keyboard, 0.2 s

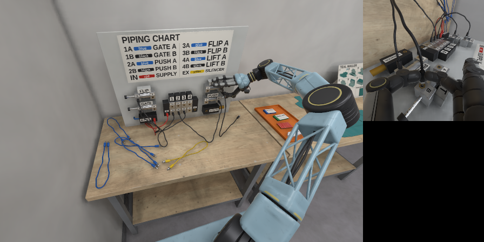R 265 504 890, -80 59 10, -60 -79 -12, 6, tips 0 -18 158, 30 101 174, 0 12 161, -30 93 177. Base. Head -16 40. Camera 749, 0 64 77, 100 0 0

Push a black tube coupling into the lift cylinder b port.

> a1 w3 x6
